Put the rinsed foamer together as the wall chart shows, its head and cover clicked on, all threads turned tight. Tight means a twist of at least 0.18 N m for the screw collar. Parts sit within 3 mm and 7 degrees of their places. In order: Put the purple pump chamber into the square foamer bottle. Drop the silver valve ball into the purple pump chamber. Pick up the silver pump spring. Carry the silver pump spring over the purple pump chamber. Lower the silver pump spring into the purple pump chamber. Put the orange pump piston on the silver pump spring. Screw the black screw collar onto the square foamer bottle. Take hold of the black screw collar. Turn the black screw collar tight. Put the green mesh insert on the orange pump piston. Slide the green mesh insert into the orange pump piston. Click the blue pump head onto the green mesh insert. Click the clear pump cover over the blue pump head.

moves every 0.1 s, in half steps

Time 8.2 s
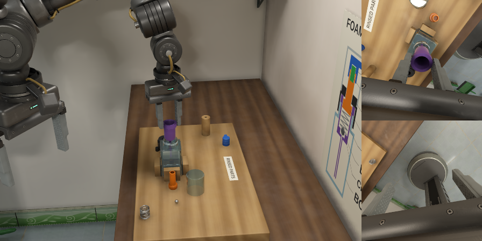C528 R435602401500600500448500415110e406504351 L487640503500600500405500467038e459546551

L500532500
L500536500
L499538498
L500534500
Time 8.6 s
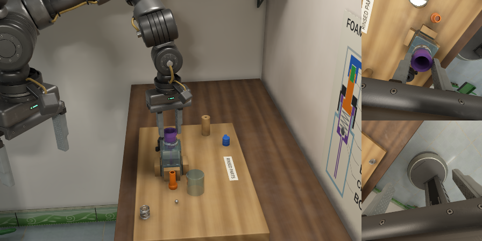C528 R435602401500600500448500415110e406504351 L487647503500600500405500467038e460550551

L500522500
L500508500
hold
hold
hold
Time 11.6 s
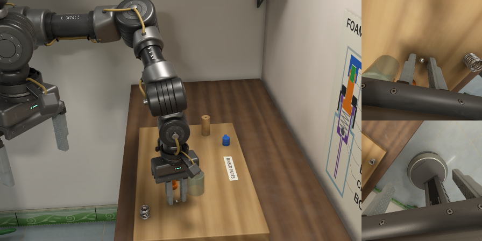C528 R435602401500600500448500415110e406504351 L491677467500600500405500468024e470573514

L500504500
hold
L500500500500498500485
hold
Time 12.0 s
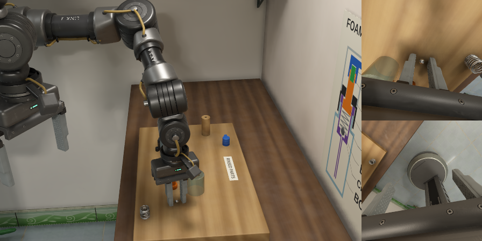C528 R435602401500600500448500415110e406504351 L491677467500600500405500468024e470574514

hold
hold
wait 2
L499478502
L498454509
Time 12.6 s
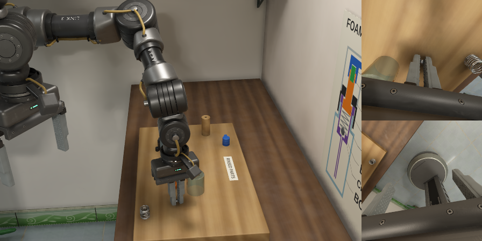C528 R435602401500600500448500415110e406504351 L491676467500600501405500467009e470573514

L497428524
L493418542e492434552
L492414559e488430566
L492420571e483434576
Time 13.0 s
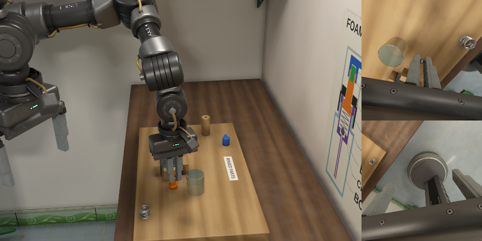C528 R435602401500600500448500415110e406504351 L490661475501600500405501467009e469561524

L491432582e479444583
L490440588e474452589
R500498500 L492452592e472464589
L490466588e470474584
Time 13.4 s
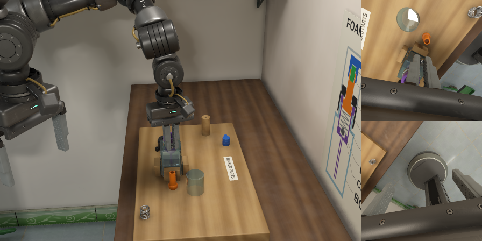C528 R435602401500600500448500415110e406504351 L488649491501600500405501467009e464551541

L492486573e477486563
L494502550
L497506524
L498504509
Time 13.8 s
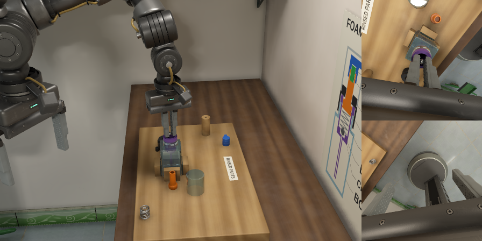C528 R435602402500600500448500415110e406504351 L487647502500600500405500467009e461550550

hold
hold
hold
L500500500498502501508
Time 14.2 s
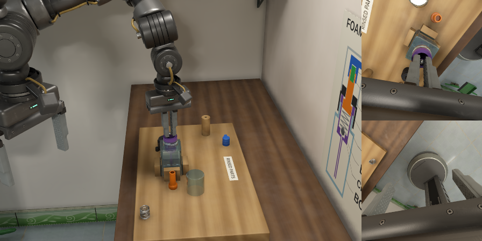C528 R435602401500600500448500415110e406504351 L487648503500600500405500468009e461550550

hold
L499500498500500500500
hold
L499498496500500500521
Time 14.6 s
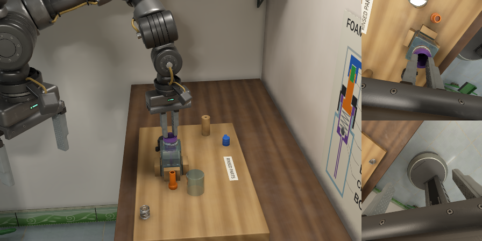C528 R435602401500600500448500415110e406504351 L487648503500600500405500468017e461550550

L494494479
L485490456
L476498426
L469512403
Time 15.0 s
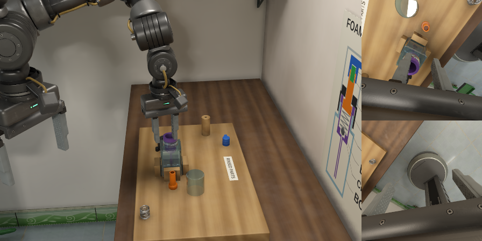C528 R435602402500600500448500415110e406504351 L484647492500600500405500468038e462550545

L466526391e526514405
L466534391
L467542393
L468548397
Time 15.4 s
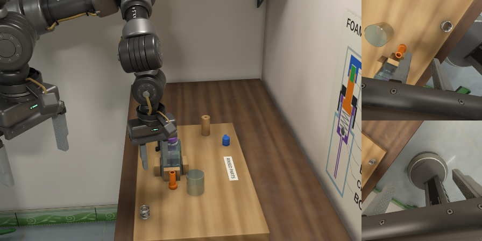C528 R435602401500600500448500415110e406504351 L477654471500600500405500468038e467554526

L469556403
L473562416
L481560441e503542439
L488548466
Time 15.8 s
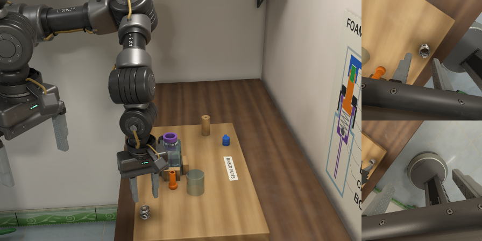C528 R435602401500600500448500415110e406504351 L472666456500600500405500468038e469564509

L496528487
L499510496
hold
hold
hold
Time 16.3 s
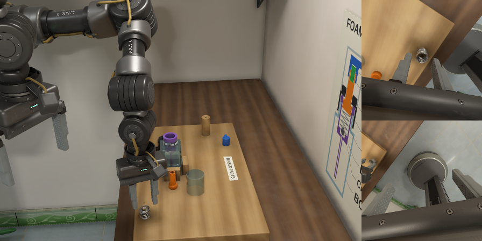C528 R435602401500600500448500415110e405504351 L472668455500600500405500468038e469567507

L498510501
L497520503
L497526503
L500522500
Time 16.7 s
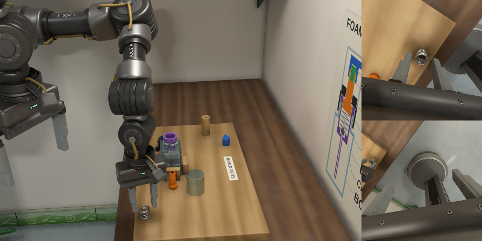C528 R435602401500600500448500415110e405504351 L472671455500600500405500468038e469569507

hold
L500504500
hold
L500500500500500500481
L500500500
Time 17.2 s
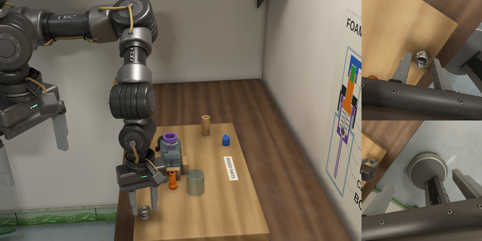C528 R435602401500600500448500415110e405504351 L472673455500600500405500468038e469570507

hold
hold
hold
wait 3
L501478504
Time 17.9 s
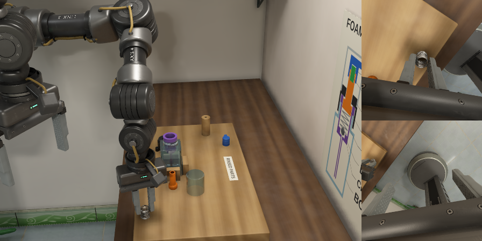C528 R435602401500600500448500415110e405504351 L472673455500600500405500468023e469570507

L503454512
L509430531
L515422550
L520422569e491434569
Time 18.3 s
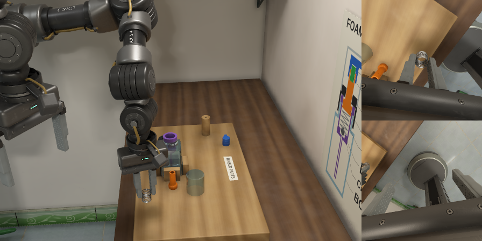C528 R435602401500600500448500415110e405504351 L473661460500600500405500468023e469562514

L526430580
L528438588
L528446590
L529452593
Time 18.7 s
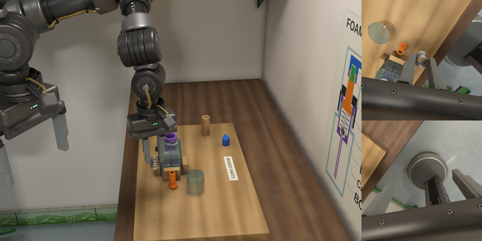C528 R435602401500600500448500415110e406504351 L479649477500600499405500468023e466551531

L531458597e474468581
L532466595e472472575
L531472591
L523486572
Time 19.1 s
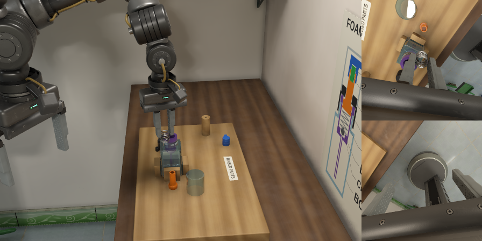C528 R435602401500600500448500415110e405504351 L484642494500600499405500468023e460546546

L515500552
L510504528
hold
L500500500
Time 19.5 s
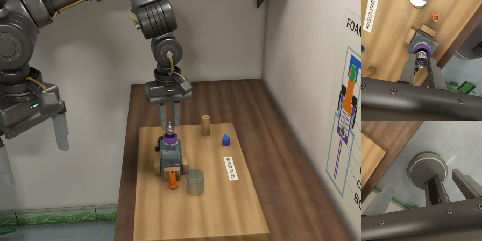C528 R435602401500600500448500415110e405504351 L487641503500600500405500468023e459547551

hold
hold
hold
L500506500
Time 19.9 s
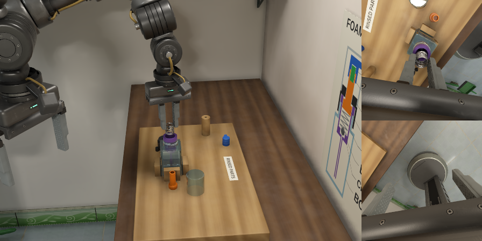C528 R435602401500600500448500415110e405504351 L487641503500600500405500468023e459547551

L498514501
L498520501
L498524501
L500524500
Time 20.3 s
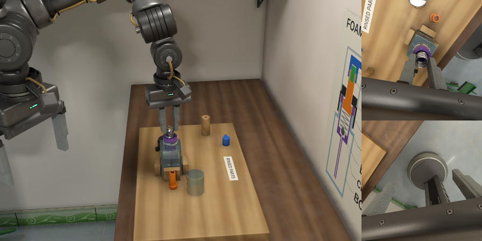C528 R435602401500600500448500415110e405504351 L487644503500600500405500468023e460549551

L500528500
L501524502
hold
hold
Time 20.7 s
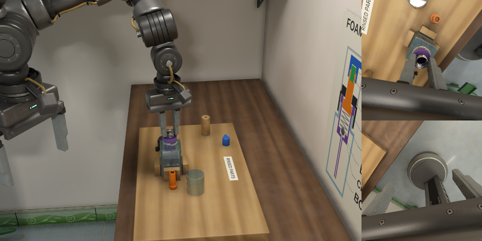C528 R434602401500600500448500415110e405504351 L487647502500600499405500468023e460551551

hold
hold
L499482502
L499460502e491468496
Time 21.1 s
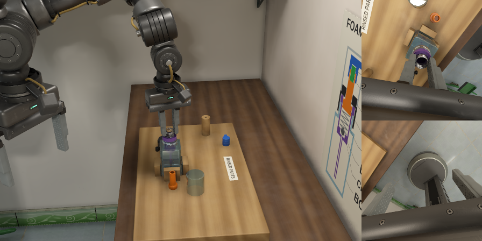C528 R435602401500600500448500415110e405504351 L487645503500600500405500468023e460550551

L500462500
L498480501
hold
hold
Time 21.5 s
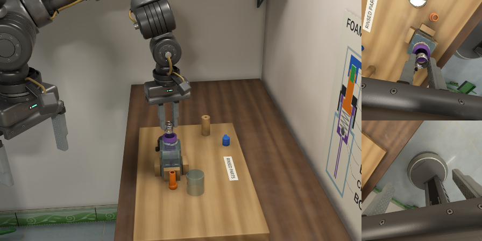C528 R435602401500600500448500415110e406504351 L487641503500600500405500468023e459546551

hold
hold
hold
L500504500
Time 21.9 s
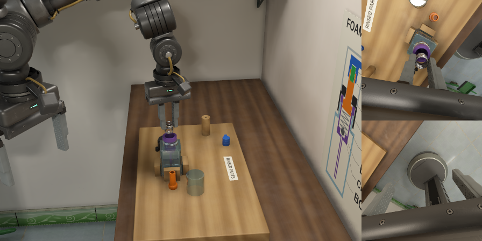C528 R435602401500600500448500415110e406504351 L487641503500600500405500468023e459546551

L499508502
L499510502
L499508502
L498514501
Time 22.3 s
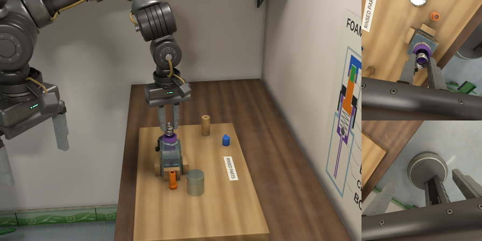C528 R435602401500600500448500415110e406504351 L487643503500600500405500468023e459547552

L498520501
L500524500
L500524500
L500524500
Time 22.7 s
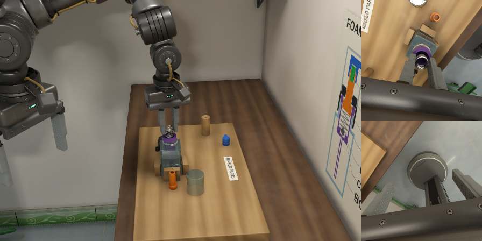C528 R434602401500600500448500415110e406504351 L487645503500600500405500468024e460549551

hold
L499514502
hold
hold
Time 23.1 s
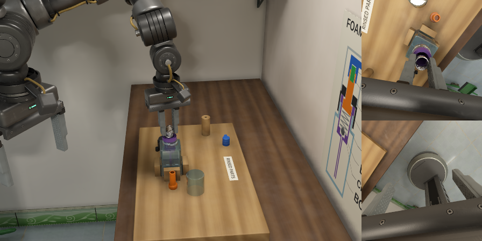C528 R434602401500600500448500415110e406504351 L487646503501600500405501468023e460550551

L499488502
L499468502
L501466502
L498480501
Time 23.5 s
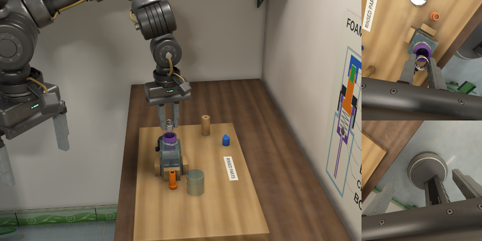C528 R435602401500600500448500415110e406504351 L487642503500600500405500468023e459547552

hold
hold
hold
hold
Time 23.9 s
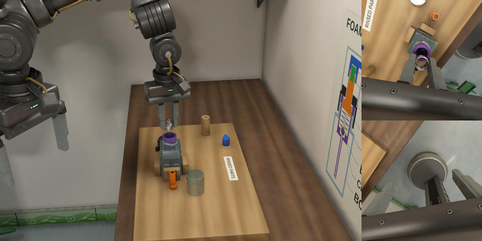C528 R435602401500600500448500415110e406504351 L487641503500600500405500468023e459547552

L500500500
hold
hold
hold
L499504498
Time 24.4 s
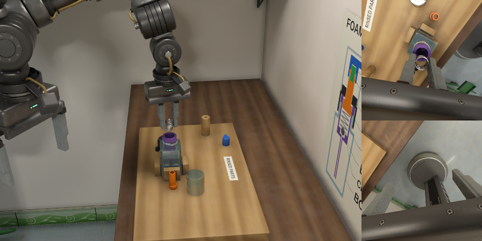C528 R435602401500600500448500415110e406504351 L487641503500600500405500468023e459547552

L499508498
L499508498
L499508498
L499514498
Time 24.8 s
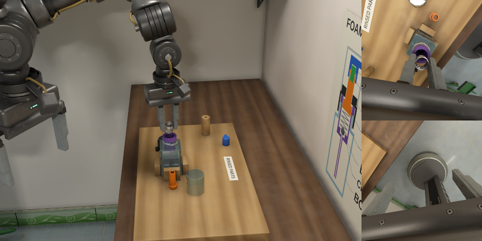C528 R435602401500600500448500415110e406504351 L487643503500600500405500468023e459548552

L498520499
L500524500
L500522500
L500514500
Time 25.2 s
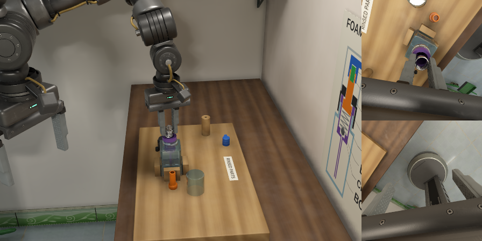C528 R434602401500600500448500415110e406504351 L486646502500600500405500468023e460550551

L499514502
hold
L499514502
hold
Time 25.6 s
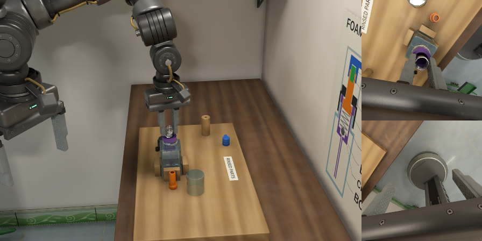C528 R434602401500600500448500415110e406504351 L487646502500600500405500468023e460550551

L499500502e499492496
L499476502
L500466500
L500472500
